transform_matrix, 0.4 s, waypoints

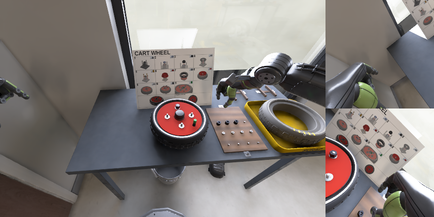R 501 -285 151, -1 0 -100, 98 19 -1, 22, tips 15 21 124, 15 73 125, 7 44 74, -10 40 66, -21 39 59. L 401 410 252, -1 0 -100, -100 0 1, 72, tips 16 12 123, 15 -105 124, 6 -44 74, -10 -40 66, -21 -39 59. Base. Head -4 45. Camera 102 -5 523, 71 -5 -71, -7 -100 0
right matrix: -0.191 0.982 -0.010 0.501 0.982 0.191 -0.001 -0.285 0.001 -0.010 -1.000 0.151; gripper: 0.022; thumb: 0.015 0.021 0.124; index: 0.015 0.073 0.125; middle: 0.007 0.044 0.074; ring: -0.010 0.040 0.066; little: -0.021 0.039 0.059
left matrix: 0.001 -1.000 -0.005 0.401 -1.000 -0.001 -0.002 0.410 0.002 0.005 -1.000 0.252; gripper: 0.072; thumb: 0.016 0.012 0.123; index: 0.015 -0.105 0.124; middle: 0.006 -0.044 0.074; ring: -0.010 -0.040 0.066; little: -0.021 -0.039 0.059
base: 0.000 0.000 0.000
head: -0.070 0.785

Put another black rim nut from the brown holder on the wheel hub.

right matrix: -0.531 0.847 -0.013 0.492 0.847 0.531 -0.002 -0.365 0.005 -0.012 -1.000 0.144; gripper: 0.026; thumb: 0.015 0.018 0.124; index: 0.015 0.076 0.125; little: -0.021 0.040 0.060
left matrix: 0.001 -1.000 -0.005 0.401 -1.000 -0.001 -0.001 0.410 0.001 0.005 -1.000 0.252; gripper: 0.071; middle: 0.006 -0.043 0.074; ring: -0.010 -0.041 0.066
